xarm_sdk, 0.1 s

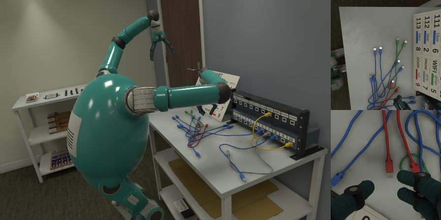R 522 -107 897, 0 2 -100, -55 84 2, 26, tips 0 -22 146, 12 21 147, -12 21 146. L 457 206 1234, 17 5 -98, 95 -27 15, 126, tips 0 75 145, 12 -74 147, -12 -74 147. Base. Camera -347 -1053 1413, 49 80 -35, 82 -56 -11
right.set_servo_cartesian([522.2, -106.8, 897.0, 179.0, 1.0, -147.0])
right.set_gripper_position(177)
right.move_thumb(0.0, -22.3, 145.6)
right.move_index(11.5, 21.1, 146.6)
right.move_middle(-11.5, 21.1, 146.5)
left.set_servo_cartesian([456.8, 206.0, 1234.2, 171.1, -5.7, 74.7])
left.set_gripper_position(850)
left.move_thumb(0.0, 75.1, 145.4)
left.move_index(11.5, -74.0, 146.6)
left.move_middle(-11.5, -74.0, 146.6)
base.move(0.0, 0.0, 0.0)

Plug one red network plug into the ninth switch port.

right.set_servo_cartesian([524.1, -98.8, 870.0, 178.9, 1.4, -144.0])
right.move_thumb(0.0, -22.4, 145.5)
right.move_index(11.5, 21.2, 146.5)
right.move_middle(-11.5, 21.0, 146.5)
left.set_servo_cartesian([456.8, 206.1, 1234.2, 171.1, -5.6, 74.7])
base.move(0.1, -0.1, 0.0)
